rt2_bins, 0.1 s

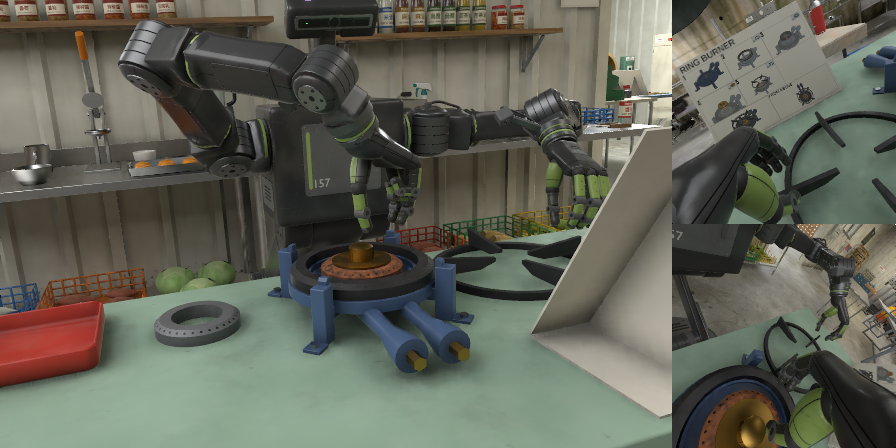R 458 -65 126, 0 -1 -100, -38 93 -1, 45, tips 15 17 124, 24 77 125, 6 77 126, -10 41 66, -21 39 60. L 429 276 74, 15 -22 -97, -99 0 -15, 32, tips 15 -23 124, 21 -71 125, 4 -70 125, -12 -71 121, -27 -73 110. Base. Camera 1195 -368 325, -92 29 -25, 31 95 -5

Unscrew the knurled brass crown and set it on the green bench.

0 129 122 127 128 128 92 134 128 128 128 128 128 128 128 128 128 128 128 128 128 128 128 128 128 128 128 128 128 170 128 128 128 128 128 128 128 128 128 128 128 128 128 128 128 128 128 128
